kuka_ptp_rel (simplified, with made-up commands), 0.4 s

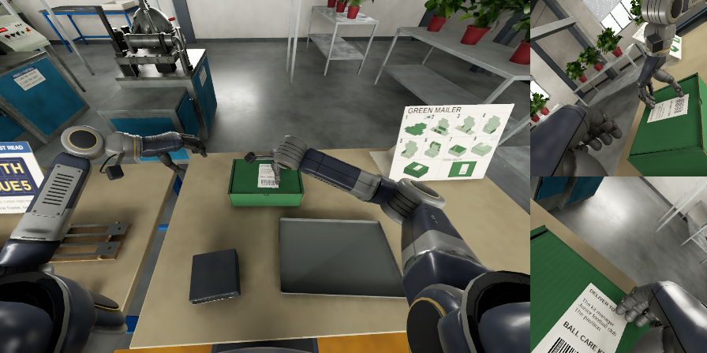R joints 23 67 -80 93 33 -81 61, 551 -40 879, 3 0 -100, 100 6 3, 73, tips 15 3 124, 21 91 125, 4 90 125, -13 92 122, -27 90 109. L joints 70 63 -65 92 108 -70 -49, 502 231 983, 21 -37 -91, -45 78 -42, 73, tips 15 -3 125, 21 -90 125, 4 -91 125, -13 -91 122, -27 -89 109. Torso joints 522. Base. Head 0 50. Camera 109 1 1379, 64 0 -77, 0 -100 0

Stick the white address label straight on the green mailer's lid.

R: PTP_REL {A1 -0.97, A2 -0.39, A3 0.07, A4 0.27, A5 -1.33, A6 -1.69, A7 2.74}
R: GRIP(74.9)
